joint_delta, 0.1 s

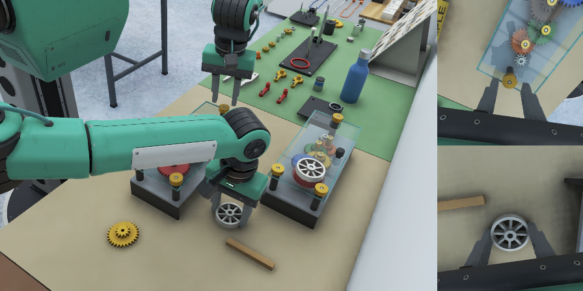R joints 87 28 -97 84 -92 82 -37, 658 -130 16, 0 -1 -100, -100 -5 0, 55. L joints 93 29 -88 110 93 -93 11, 513 69 132, 0 1 -100, -94 -34 -1, 35. Torso joints 504. Base. Camera 843 -570 605, -35 67 -65, 85 52 9

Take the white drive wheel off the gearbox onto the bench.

R496500499499499497499490 B500500500
